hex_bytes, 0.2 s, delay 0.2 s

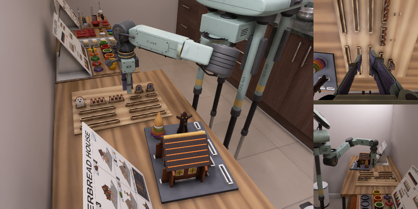R -107 500 807, 1 100 0, -30 0 95, 21. Base. Camera 618, 2 59 81, 100 -3 0

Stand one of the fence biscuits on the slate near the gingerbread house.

8CC91889C8027FE7E8D2F800800800
